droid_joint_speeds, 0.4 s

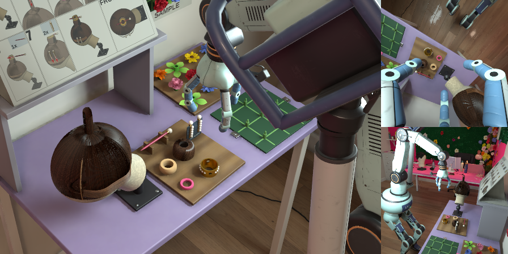R joints -7 2 106 -1 63 -93, 396 48 309, -1 0 -100, -18 98 0, 90, tips 0 -58 147, 44 25 147, -44 25 147. Torso joints 206. Base. Camera -351 687 1158, 58 -45 -68, -57 -82 5

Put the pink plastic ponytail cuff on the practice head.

[0.01, 0.42, 0.07, 0.00, -0.50, -0.29, 0.60, 0.000, 0.028, 0.000, -0.031, -0.018, 0.000, 0.031, -0.018, 0.000, 0.000, 0.000, 0.000, 0.000]
